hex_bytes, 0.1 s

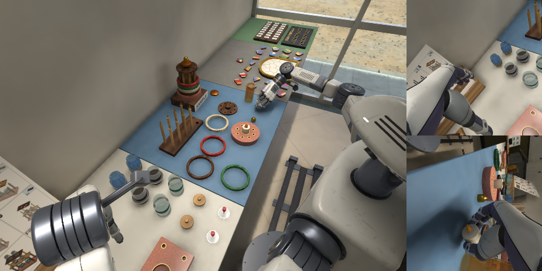R 290 767 931, -58 79 20, -32 0 -95, 30, tips 15 24 124, 23 68 125, 6 68 125, -10 40 61, -21 40 55. L -230 462 181, 0 100 0, 68 0 -73, 96, tips 15 12 123, 21 -106 124, 4 -106 125, -13 -107 122, -28 -104 102. Base. Camera 792, -2 74 67, 100 3 0

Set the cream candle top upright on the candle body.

7C687A7CD8428D5865D7E8008008008008008008008008008018067EC7FE8087F4800800800800800800000800800800800800800800800800800800800800800800800800800
